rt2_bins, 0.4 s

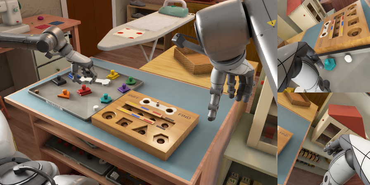R 529 -321 292, 0 0 -100, 100 0 0, 104, tips 9 -10 133, 25 112 135, 7 113 135, -11 113 131. L 551 317 93, 4 -4 -100, -67 74 -5, 18, tips 16 -27 122, 17 -75 124, 7 -47 80, -10 -43 71. Camera 33 -536 611, 61 61 -50, 71 -70 1

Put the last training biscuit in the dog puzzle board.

0 128 128 128 128 128 128 0 128 128 128 128 128 128 128 128 128 128 128 128 88 192 128 127 128 108 210 128 128 128 128 128 128 128 128 128 128 128 128
